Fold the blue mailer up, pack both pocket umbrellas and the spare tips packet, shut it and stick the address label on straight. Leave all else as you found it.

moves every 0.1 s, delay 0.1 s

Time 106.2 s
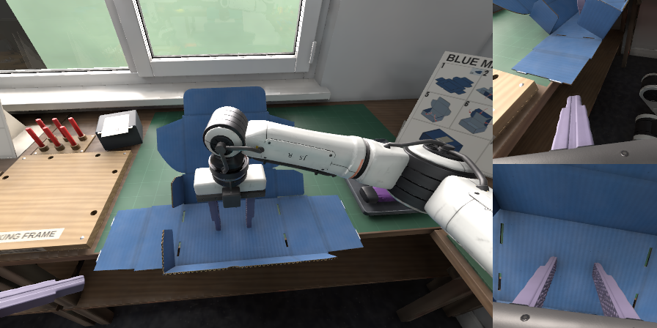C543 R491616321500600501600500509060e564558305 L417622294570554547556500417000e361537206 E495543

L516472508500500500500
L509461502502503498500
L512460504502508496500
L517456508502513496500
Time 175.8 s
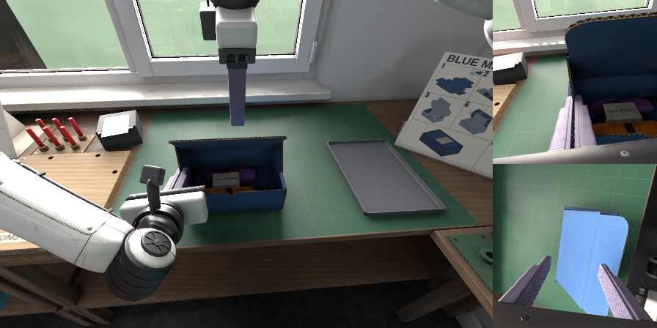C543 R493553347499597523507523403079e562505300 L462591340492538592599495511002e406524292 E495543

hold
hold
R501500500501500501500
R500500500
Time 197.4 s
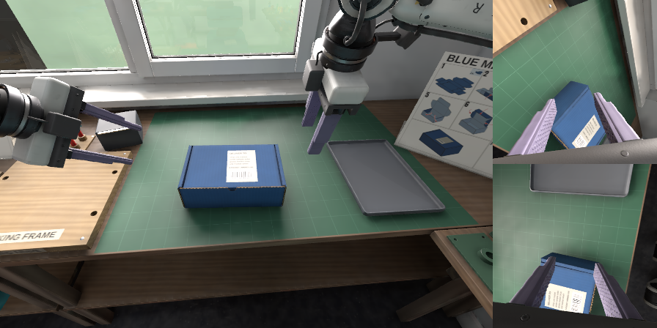C543 R533570345500597524501524403064e598514292 L437575346539573556524433570064e366546252 E495543

done
